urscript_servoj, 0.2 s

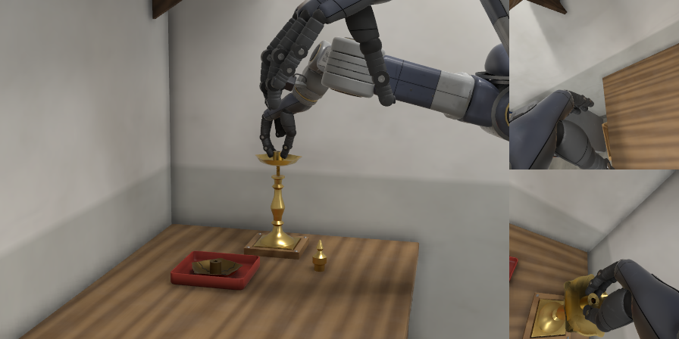R joints -1 105 91 90 -75 -63 -54, 458 -557 225, 1 -3 -100, 74 -67 3, 15, tips 15 32 124, 24 60 125, 7 63 126, -10 43 56, -22 42 51. L joints 49 100 -31 78 67 -115 18, 501 329 445, 0 0 -100, -100 0 0, 96, tips 15 12 123, 21 -106 124, 4 -106 125, -13 -107 122, -28 -104 102. Torso joints 590. Base. Camera 637 1105 528, -7 -98 -20, -100 7 1
servoj([-0.0202, 1.8324, 1.5831, 1.5632, -1.3168, -1.0990, -0.9340]) # right
rq_move(216) # right
set_thumb([0.015, 0.032, 0.124]) # right
set_index([0.024, 0.060, 0.125]) # right
set_middle([0.007, 0.063, 0.126]) # right
set_ring([-0.010, 0.043, 0.056]) # right
set_little([-0.022, 0.042, 0.051]) # right
servoj([0.8606, 1.7428, -0.5421, 1.3530, 1.1714, -2.0151, 0.3109]) # left
rq_move(0) # left
set_thumb([0.015, 0.012, 0.123]) # left
set_index([0.021, -0.106, 0.124]) # left
set_middle([0.004, -0.106, 0.125]) # left
set_ring([-0.013, -0.107, 0.122]) # left
set_little([-0.028, -0.104, 0.102]) # left
set_torso([0.590])
set_base([0.000, 0.000, 0.0000])

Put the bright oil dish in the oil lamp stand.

servoj([-0.0183, 1.8235, 1.5905, 1.5663, -1.3028, -1.0934, -0.9429]) # right
rq_move(255) # right
set_thumb([0.017, 0.049, 0.118]) # right
set_index([0.022, 0.052, 0.122]) # right
set_middle([0.006, 0.054, 0.122]) # right
set_little([-0.021, 0.042, 0.051]) # right
set_base([0.000, 0.000, -0.0001])
